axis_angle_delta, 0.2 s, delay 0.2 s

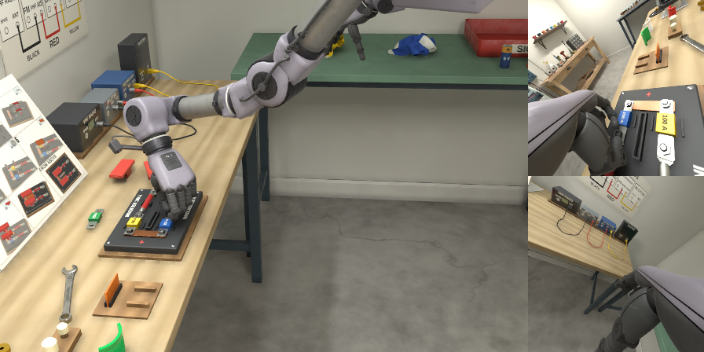R 408 -474 183, 0 0 -100, 100 0 0, 96, tips 15 -12 123, 26 105 124, 5 106 125, -16 106 122, -40 102 103. L 452 322 35, 0 0 -100, 91 -40 0, 5, tips 16 -32 108, 22 -61 110, 5 -43 74, -11 -40 66, -27 -38 60. Base. Camera -303 1189 704, 46 -76 -46, -86 -50 -3

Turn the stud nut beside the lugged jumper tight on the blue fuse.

right position: 0.0 0.0 0.0
left position: 0.0 0.0 -0.1; rotation: 0.02 0.08 -1.00 3.3; gripper: 0.0; thumb: 0.0 0.0 0.0; index: 0.0 0.7 0.0; middle: 0.0 0.0 0.0; ring: 0.0 0.0 0.0; little: 0.0 0.0 0.0
